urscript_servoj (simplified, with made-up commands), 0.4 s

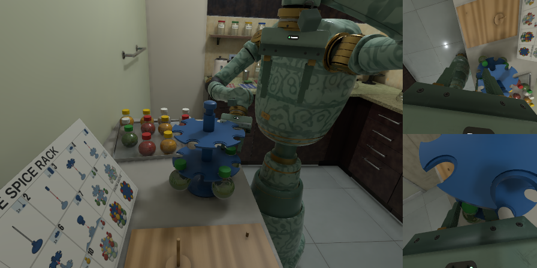R joints 52 10 -85 107 37 -72 -116, 380 147 127, 44 61 -66, 81 -58 0, 46. L joints 113 68 -86 98 156 -142 -45, 422 403 391, 1 -1 -100, 75 -67 1, 60. Torso joints 417. Base. Camera 739 778 510, -33 -84 -42, -94 34 4
right: servoj([0.8996, 0.1746, -1.4776, 1.8760, 0.6512, -1.2570, -2.0292])
right: rq_move(148)
left: servoj([1.9647, 1.1944, -1.4993, 1.7143, 2.7175, -2.4732, -0.7773])
left: rq_move(115)
set_torso([0.417])
set_base([0.000, 0.000, 0.0000])

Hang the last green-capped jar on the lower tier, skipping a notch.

right: servoj([0.9020, 0.1866, -1.4738, 1.9054, 0.6621, -1.2791, -2.0190])
right: rq_move(125)
left: servoj([1.9652, 1.1944, -1.4995, 1.7150, 2.7179, -2.4733, -0.7764])
set_base([0.000, 0.000, 0.0001])
